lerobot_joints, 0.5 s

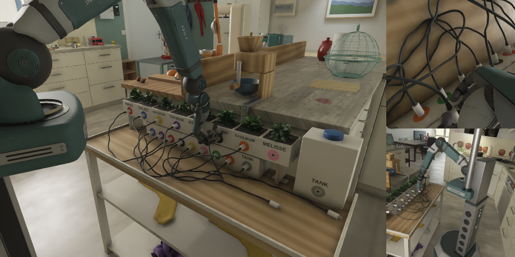R joints -18 50 106 6 -113, 579 129 107, 62 -38 -68, -33 66 -67, 12, tips 17 28 106, 17 66 108, 6 43 74. Torso joints 664. Base. Camera 143 -571 504, 40 83 -39, 90 -44 -1
{"j1.pos": -17.9, "j2.pos": 49.6, "j3.pos": 106.5, "j4.pos": 5.8, "j5.pos": -113.4, "grip.pos": 12, "thumb_x.pos": 17.5, "thumb_y.pos": 27.8, "thumb_z.pos": 106.4, "index_x.pos": 17.3, "index_y.pos": 66.2, "index_z.pos": 107.6, "middle_x.pos": 6.3, "middle_y.pos": 43.2, "middle_z.pos": 73.8, "t1.pos": 663.8, "forward.pos": 0.0, "left.pos": 0.0, "turn_left.pos": 0.0}

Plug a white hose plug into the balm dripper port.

{"j1.pos": -15.5, "j2.pos": 41.2, "j3.pos": 115.0, "j4.pos": 2.6, "j5.pos": -104.5, "grip.pos": 13, "thumb_x.pos": 18.0, "thumb_y.pos": 27.7, "thumb_z.pos": 106.3, "index_x.pos": 17.1, "index_y.pos": 65.9, "index_z.pos": 107.6, "middle_x.pos": 6.3, "middle_y.pos": 43.7, "middle_z.pos": 73.4, "t1.pos": 663.7, "forward.pos": 0.0, "left.pos": 0.0, "turn_left.pos": 0.0}
